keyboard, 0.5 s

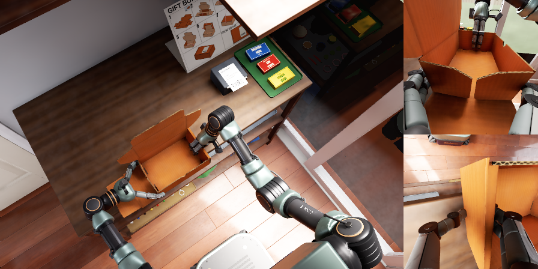R -4 1206 382, -33 93 -17, -78 -37 -51, 15, tips 0 -14 142, 12 17 145, -12 18 146. L -192 1191 268, 77 29 57, 60 -2 -80, 126, tips 0 90 135, 12 -79 142, -12 -79 143. Base. Camera 2089, 1 94 34, 100 -1 0

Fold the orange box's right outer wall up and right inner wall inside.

R> d1 r1 k2 e1 j3 x15 thumb 0 5 -3 index 0 -5 -2 middle 0 -5 -1 L> thumb 0 -13 5 index 0 12 4 middle 0 13 4
